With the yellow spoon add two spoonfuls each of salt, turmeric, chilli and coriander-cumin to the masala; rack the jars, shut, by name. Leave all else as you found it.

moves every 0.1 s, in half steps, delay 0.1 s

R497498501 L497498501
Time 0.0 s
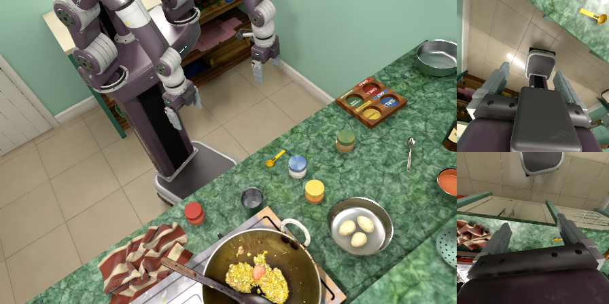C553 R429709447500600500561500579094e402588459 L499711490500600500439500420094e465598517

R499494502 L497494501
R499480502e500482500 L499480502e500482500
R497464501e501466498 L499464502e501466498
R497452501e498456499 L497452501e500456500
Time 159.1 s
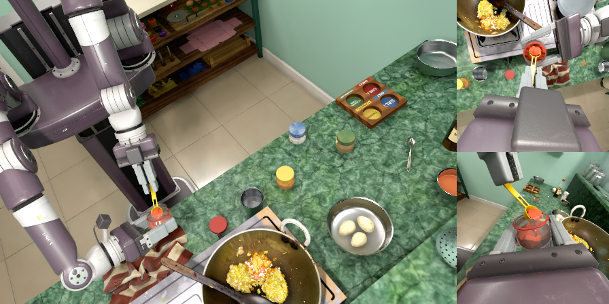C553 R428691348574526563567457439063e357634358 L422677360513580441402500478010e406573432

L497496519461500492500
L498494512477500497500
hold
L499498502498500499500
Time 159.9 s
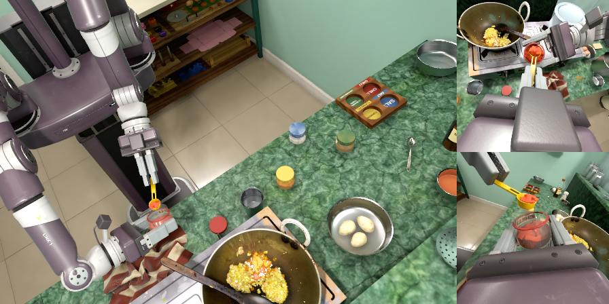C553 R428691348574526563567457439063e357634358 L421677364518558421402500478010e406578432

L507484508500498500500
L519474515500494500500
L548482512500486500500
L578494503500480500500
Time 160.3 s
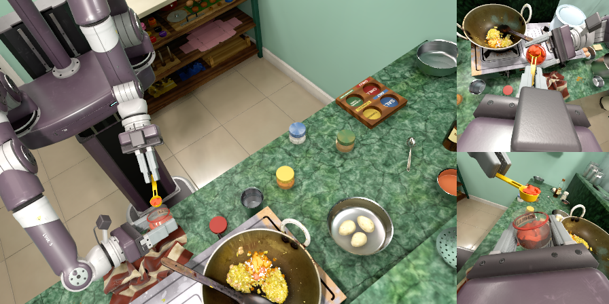C553 R428691348574526563567457439063e357634358 L425674366520558421403500475010e407575435

L595500497500476500500
L599502494500476500500
L594508483497478501500
L585516469495478504500
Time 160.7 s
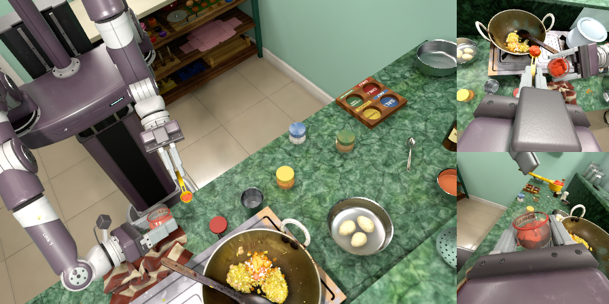C553 R428691348574526562567457439063e357634358 L442675365531559425408499462010e413577434

L570524451494482506500
L557532437493486508500
L549536431491488509500
L543536430489488512500
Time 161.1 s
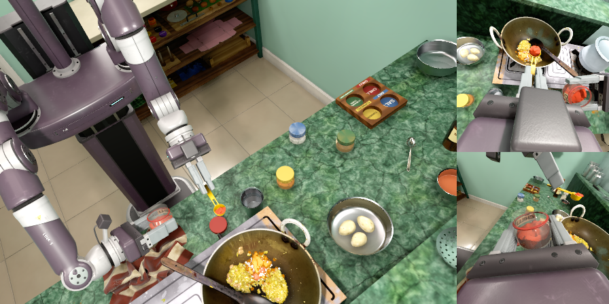C553 R428691348574526562567457439063e357633358 L460681353538558428414492449010e423588423

L534536432482482520500
L527534437475476530500
L510524453461466547500
L496512470448458563500
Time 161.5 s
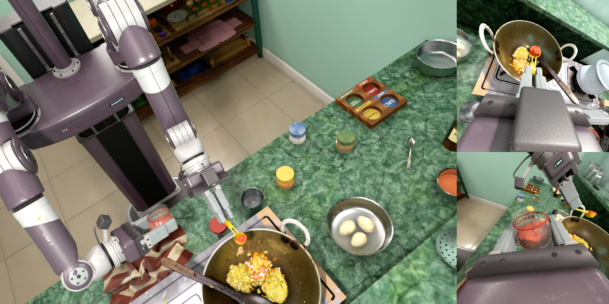C553 R428691348574526562567457439063e357633358 L468689339540553425427469439010e427600414

L489504478442456569500
L490500481440458572500
L495498484441462575500
L501496485441464575500
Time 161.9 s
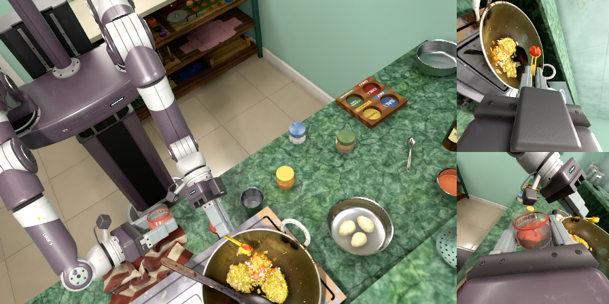C553 R428691348574526563567457439063e357633358 L467691334541542419471422445010e427606412

L504494488442466578500
L507492492442470578500
L509492496440472577500
L512494499439474579500
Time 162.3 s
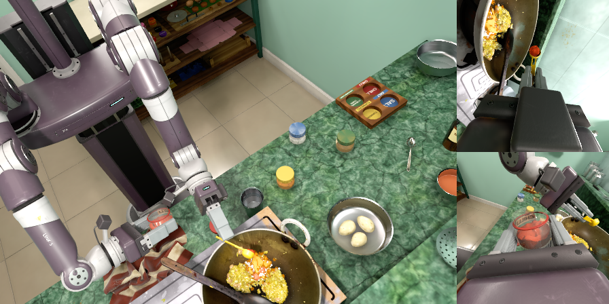C553 R428691348574526563567457439063e357633358 L468690331543526414540409492010e428614410

L517496502439478579500
L518500505440482577500
L517502507444486570500
L514504508455490558500
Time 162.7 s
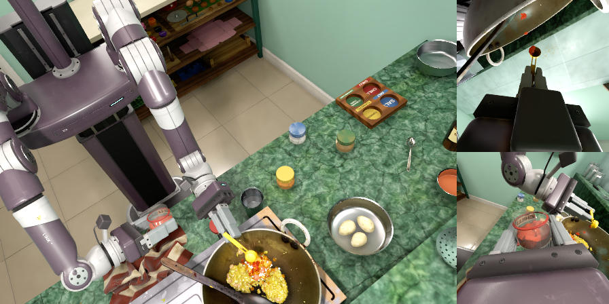C553 R428691348574526562567457439063e357633358 L472690331546512412580452536010e430622409

L508502507474494531500
L501498503
L497498501499500502500
hold
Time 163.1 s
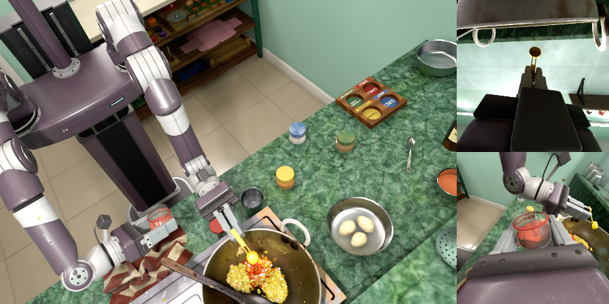C553 R428691348574526563567457439063e357633358 L473690331548506412586476545010e431624409

hold
hold
hold
hold
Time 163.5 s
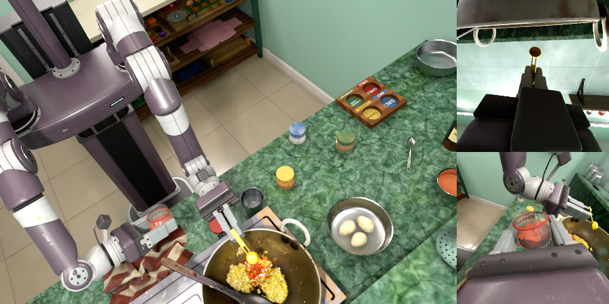C553 R428691348574526563567457439063e357633358 L473690331547506412586476545010e431624409

hold
hold
hold
L487490507522504471500
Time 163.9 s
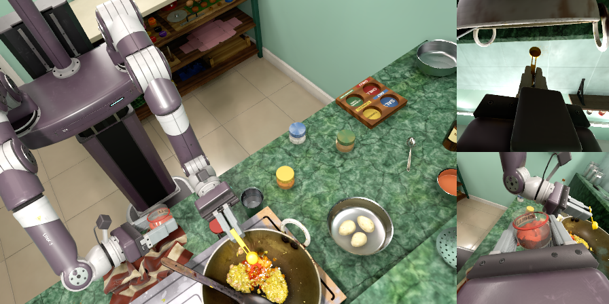C553 R428691348574526563567457439063e357633358 L473690331547506412586476545010e431624409

L476486510546510441500
L470484513558516427500
L468488517561520421500
L470490518561522421500
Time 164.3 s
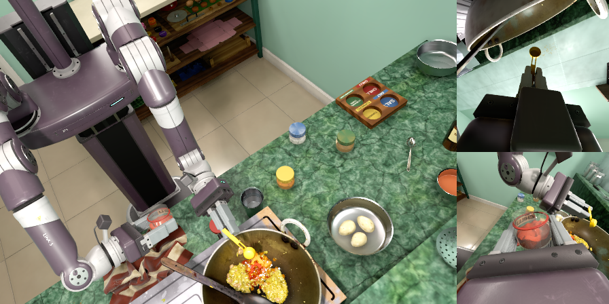C553 R428691348574526563567457439063e357633358 L469688333545515412573436526010e429617410

L475492521561526421500
L476492528561530421500
L476492535561532421500
L475486546560536423500
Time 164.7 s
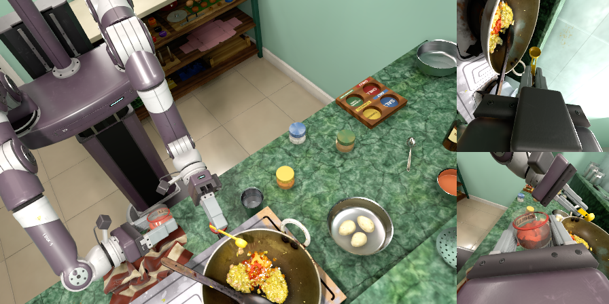C553 R428691348574526563567457439063e357633358 L463687337542531414523405477010e426606413

L473480554561540426500
L473472563561544429500
L473466572562546431500
L471460575562550436500
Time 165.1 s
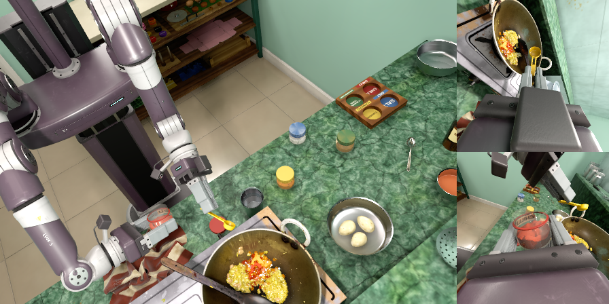C553 R428691348574526563567457439063e357634358 L457682350538549422454437438010e421588424

L465456572562554440500
L447452564563560455500
L428454552563558473500
L425464530553544490500
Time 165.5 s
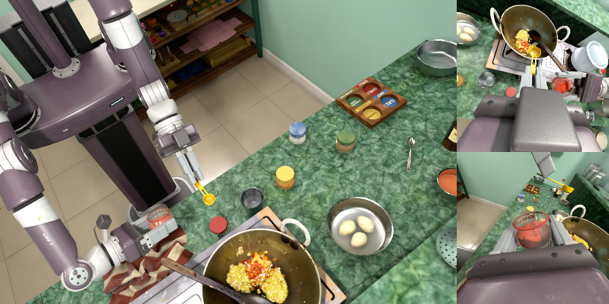C553 R428691348574526563567457439063e357634358 L447672365530570435414491451010e412571439

L426476506540528506500
L428482495533520511500
L425486491535518510500
L420490488542520511500
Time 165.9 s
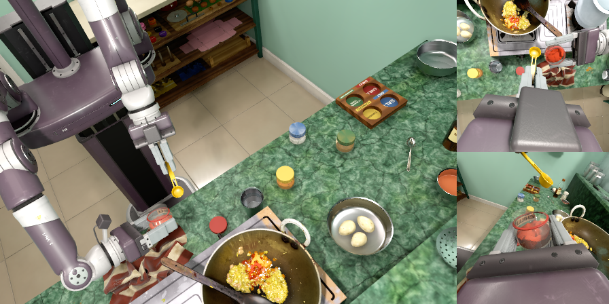C553 R428691348574526563567457439063e357634358 L432667367515588454405501470010e407567440

L437500482537516511500
L471512478527506510500
L494514481517500507500
L502506492
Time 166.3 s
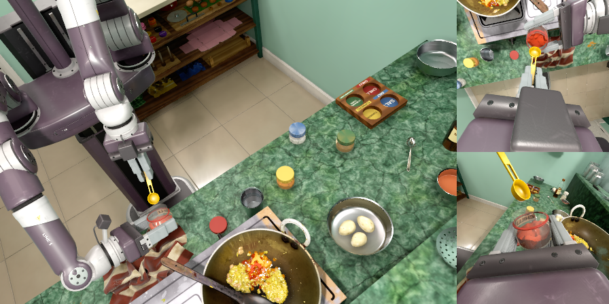C553 R428691348574526562567457439063e357634358 L422668363506597475402500478010e406570432

L501500503500500500500
hold
hold
hold
